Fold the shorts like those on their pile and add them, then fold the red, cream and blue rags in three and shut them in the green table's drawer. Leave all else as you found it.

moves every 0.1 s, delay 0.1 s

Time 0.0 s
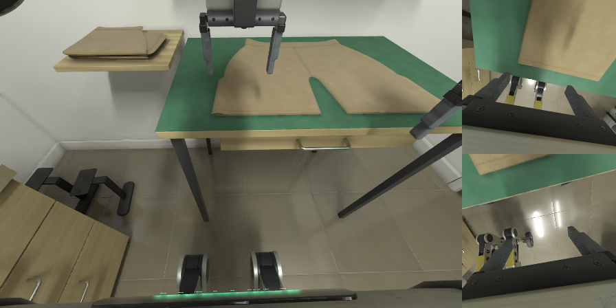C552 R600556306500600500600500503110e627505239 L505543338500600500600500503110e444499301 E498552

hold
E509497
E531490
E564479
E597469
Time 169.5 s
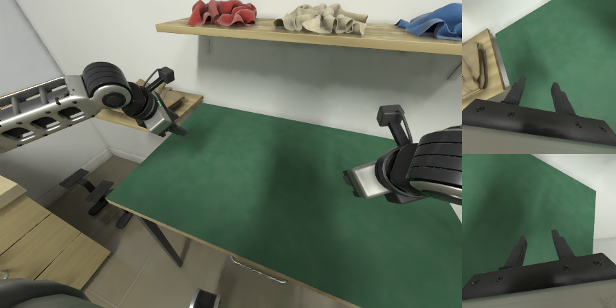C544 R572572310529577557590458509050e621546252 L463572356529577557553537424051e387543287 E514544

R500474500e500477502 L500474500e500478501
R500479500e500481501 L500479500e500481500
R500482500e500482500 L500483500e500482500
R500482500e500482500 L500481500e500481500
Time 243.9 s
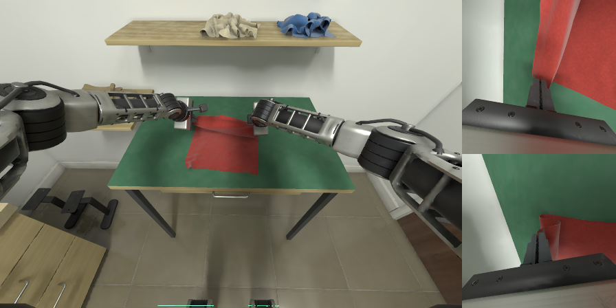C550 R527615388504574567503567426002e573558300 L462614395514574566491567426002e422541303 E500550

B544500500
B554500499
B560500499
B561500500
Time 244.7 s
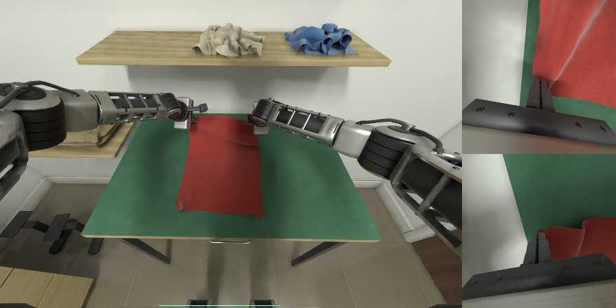C550 R527615388504575567503566425002e573557298 L462615395514574565491567426002e422541301 E500550

B511500500
hold
hold
hold
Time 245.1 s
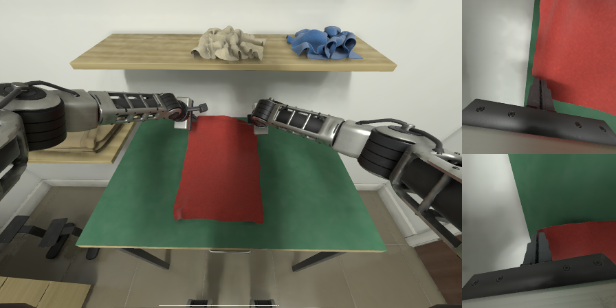C550 R527615388504574567503567426002e573557301 L462614395514574566491567426002e422541304 E500550

hold
hold
hold
R500500500 L500500500
R500499499 L500500499
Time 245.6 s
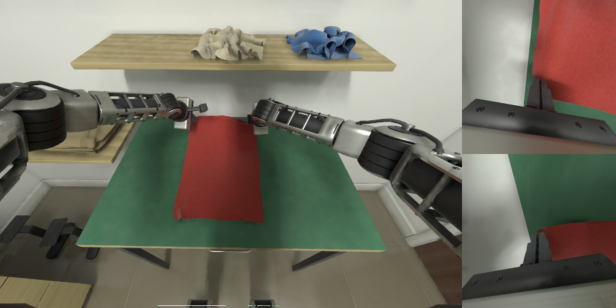C550 R527615388504574567503567425002e573557300 L462615395514574566491567426002e422541303 E500550

R499497497501499500500 L499498495501499500500
R498494493503498499500 L497495490503499499500
R497492488505497498500 L496493484505499498500
R495490484506497498500e515508491 L495492480506498498500
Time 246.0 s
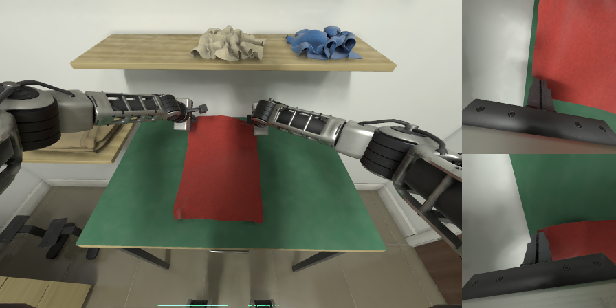C550 R527614387504573568505568427002e575558300 L461614393514573567492568427002e419540302 E500550

R496489482507496498500e515513489 L496491477506498497500
R497488480507496497500e515514487 L496490476507498498500
R497488478506496497500e514514487 L497489475507499499500
R497489477506497497500e512514486 L497490474506500500500
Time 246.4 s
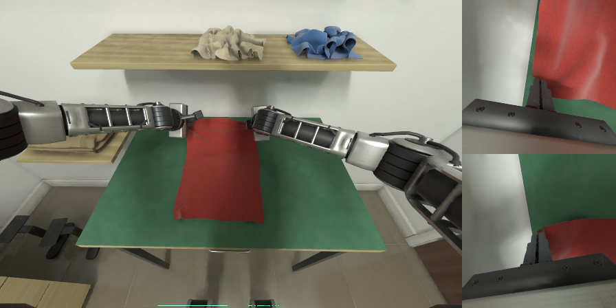C550 R525609379502566575511574434002e581562296 L460610383514566573495574433002e407541296 E500550

R498490476506497496500e511515485 L498491474506500500500
R498492475505497496500e510516484 L498492475506500500500
R499495475504497497500e509514485 L498495475504500500500
R499499475502497498500 L498498474
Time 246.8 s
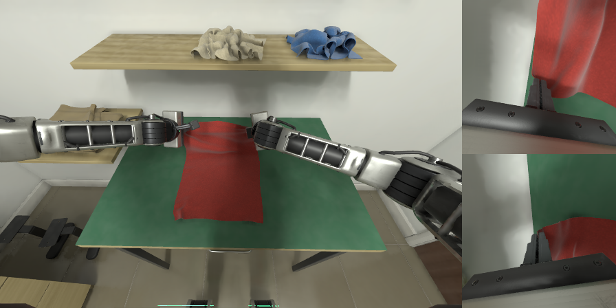C550 R524605369501560580518579441002e586568289 L459606372514560579496580440002e398543290 E500550

R499503474499497498500 L498503474499500500500
R499508472496497498500 L498507474498499500500
R499511472496498499500 L498510474497499500500
R499513473496498499500e507504492 L499512475496500500500
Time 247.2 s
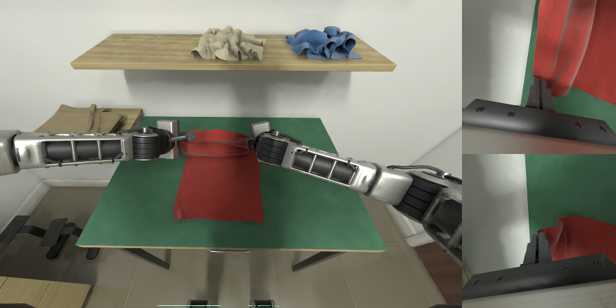C550 R523606358499560580523578442002e590571285 L458607361514560579496580440002e393545285 E500550

R499514475496498499500e506503493 L499513477496500500500
R499516477494498499500e506503493 L498516478495500500500
R499519478493498500500e505504493 L498518479493500500500
R500522479492498501500 L499521481492500501500
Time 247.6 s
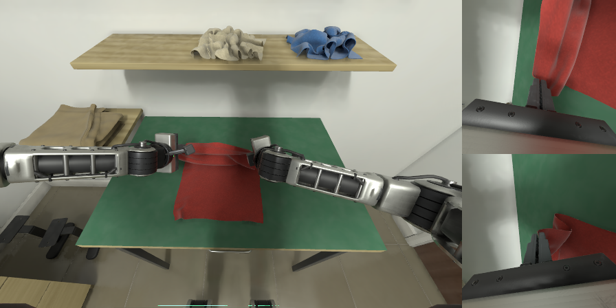C550 R523612347497565576525574437002e592573281 L458612351515564575496576436002e391546281 E500550

R500525481491498501500 L499523482492500501500e502503501
R500525484490498501500 L499524485492500500500e503501503
R500524487490498501500 L499523488491499500500e503502503
R500522490491498501500 L500521491491499500500e505503504
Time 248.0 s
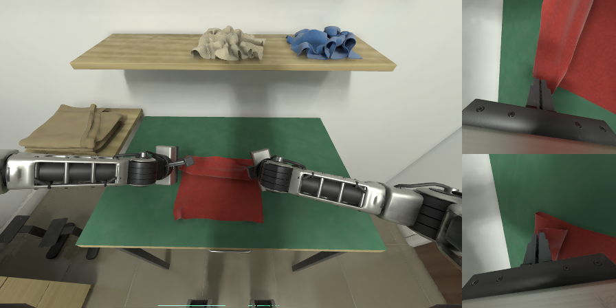C550 R522621339494574567526566429002e594575278 L457622343515572567496569427002e391547281 E500550

R500521492492498501500 L500519493492500501500
R500517494493499501500 L499516494493500501500
R500512496495499501500 L499512496495500500500
R500507498497499501500 L499507498497500500500
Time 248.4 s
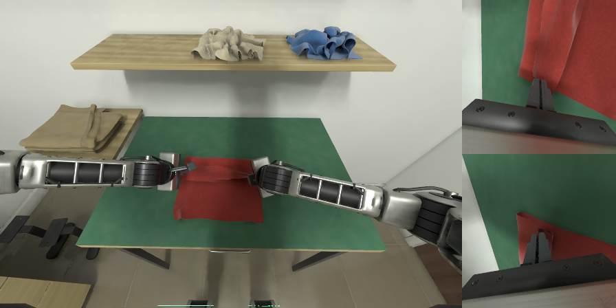C550 R522630335491581557527557423002e594576277 L457630340514580559496560420002e393549283 E500550

hold
R500501501499500500500 L500501501
R500500501
hold
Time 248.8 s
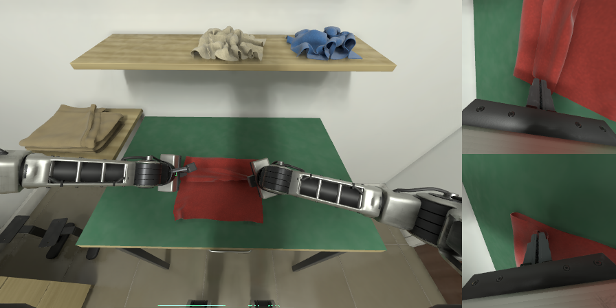C550 R522632334490583555527555421002e594576277 L457632339514581556496557418002e394549283 E500550

hold
hold
R501496502501501500500 L499496502501500500500
R501491506502501500500 L499491505502500500500
R501485511503501500500 L499485509503499500500
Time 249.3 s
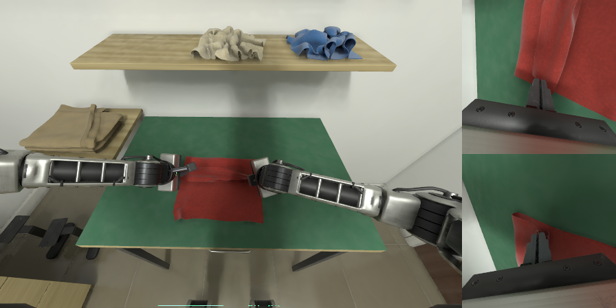C550 R522631335490583556527556422002e594576277 L457631340515581557496558419002e394549283 E500550

R501480515504501500500 L500481513504499500500
R501478518505501501500e501492508 L500479517505500500500
R501479521506501501500e501491509 L500479519506500501500
R502483523505501501500 L500482521505500501500
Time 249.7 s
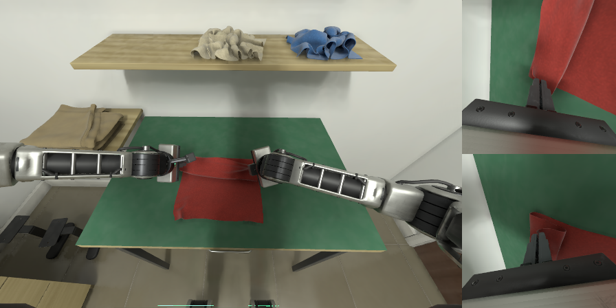C550 R523622342490579561525561425002e594574279 L458623346515577562496563423002e393546283 E500550

R502486524505502501500 L500486522504499500500
R502489525504502501500 L500488525504499500500
R502490527503502501500 L500490527503500500500
R502491529502501501500 L500492529502500500500e510494511
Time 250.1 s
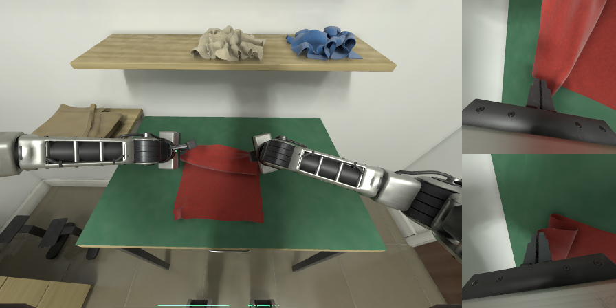C550 R523617352491574566522566428002e593572282 L458617356514573567496568427002e394544286 E500550

R502493530502501501500 L500493530502500500500e511492512
R502495531502502502500 L501495529502500501500
R502497530502502502500e490494511 L501497529502499501500
R502498529500501501500 L500500527500499500500
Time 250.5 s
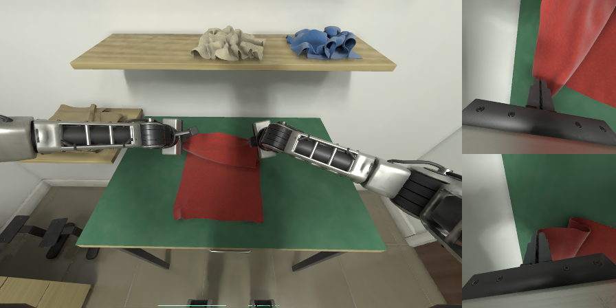C550 R523614365490573568519568430002e589570286 L458614368514571569496570429002e399542290 E500550

R502501528498501501500 L500501526498500500500
R502503527497501501500 L500502524497500500500
R502503524 L501503521497500501500
R502503518498501500500 L501503516
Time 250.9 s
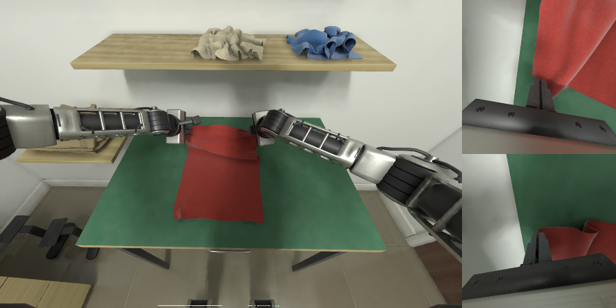C550 R524614376490574566517567428002e584567291 L459614379514573567496568427002e405541295 E500550

R501502512 L500502510499500500500
R500502504499500500500 L499503503
R500504496 L499504497499500500500
R500506489499500500500 L499506490
